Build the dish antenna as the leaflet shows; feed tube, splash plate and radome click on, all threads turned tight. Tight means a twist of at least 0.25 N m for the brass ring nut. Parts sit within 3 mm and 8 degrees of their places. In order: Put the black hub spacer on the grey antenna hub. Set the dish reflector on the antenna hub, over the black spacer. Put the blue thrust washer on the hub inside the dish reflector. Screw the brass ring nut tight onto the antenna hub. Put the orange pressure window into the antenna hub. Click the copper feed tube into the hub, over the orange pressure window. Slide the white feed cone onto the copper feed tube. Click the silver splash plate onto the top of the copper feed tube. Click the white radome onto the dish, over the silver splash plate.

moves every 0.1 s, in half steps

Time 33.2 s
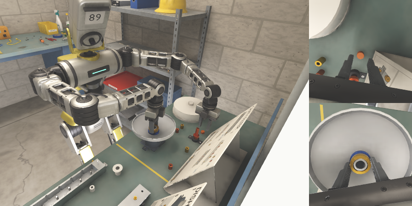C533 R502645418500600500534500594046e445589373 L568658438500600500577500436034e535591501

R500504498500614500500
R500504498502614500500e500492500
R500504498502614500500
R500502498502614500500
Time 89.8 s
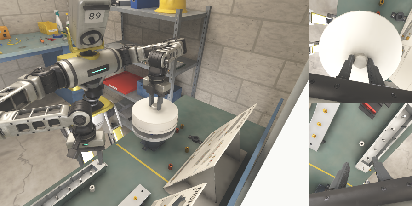C533 R447637359500600500401500484053e376587347 L502615419501600501577500436033e529568485

hold
L500502500
hold
hold
L502506500
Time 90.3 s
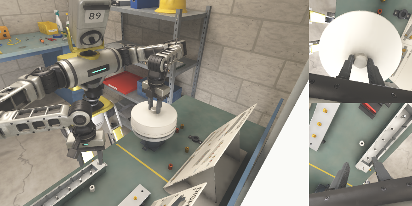C533 R447637359500600500401500484053e376587347 L502619418500600500577500436033e529569484

L502512500
L502518500
L500520500
L500526502
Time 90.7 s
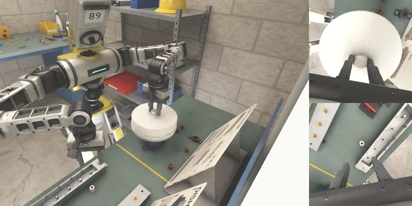C533 R447637359500600500401500485053e376587347 L502623418500600500577500436033e530571484

L500528502
L500526500
L502534500
L502536502
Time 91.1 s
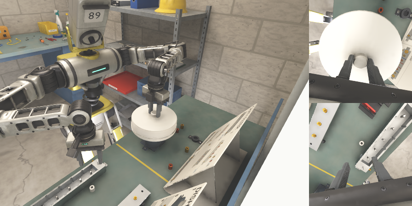C533 R447637359500600500401500484053e376587347 L502624418500600499577500436033e530572484

hold
hold
L502534502
L502532502
L502520502e500500500
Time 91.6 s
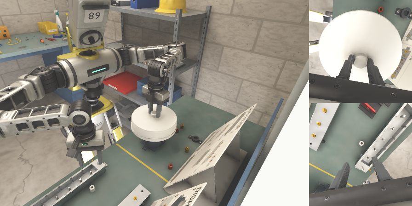C533 R447637359500600500401500485053e376587347 L502624417500600499577499436033e530572484

L502508502
L502500502
L502496502
hold
hold
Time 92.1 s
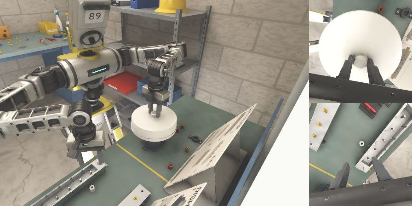C533 R447637359500600500401500485053e376587347 L502624417500600499577499436033e530571485

L502496502502500500540
L502496502502500500540
L500498500502500500540
L498500500502500500537
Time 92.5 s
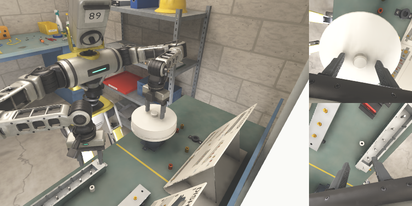C533 R447637359500600500401500484053e376587347 L502624418500600500577500436088e530571484

hold
L500500500
L502488500
L502464502
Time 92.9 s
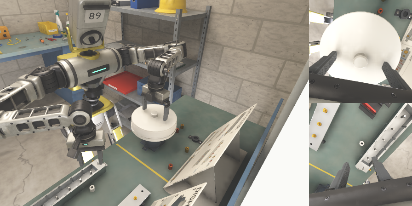C533 R447637359500600500401500484053e376587347 L502624418500600500577500436110e530571484

L509452522
L522460555
L533478581
L537496591e513506598
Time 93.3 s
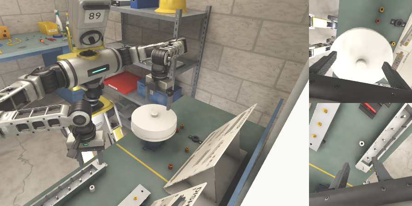C533 R447637359500600500401500484053e376587347 L506615428500600500577500436110e532569495

L539508591e508510602
L539514591
L537520591
L537522591
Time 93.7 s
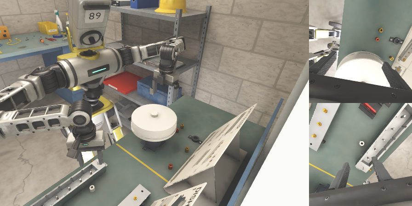C533 R447637359500600500401500485053e376587347 L514618447500600500577500436110e532573517

L537524589
L537526587
L533524579
L526520563
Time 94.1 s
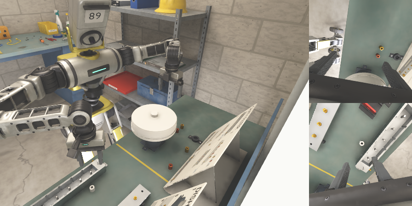C533 R447637359500600500401500485053e376587347 L521622464500600500577500436110e527580537

L515512539
L507506516
hold
hold
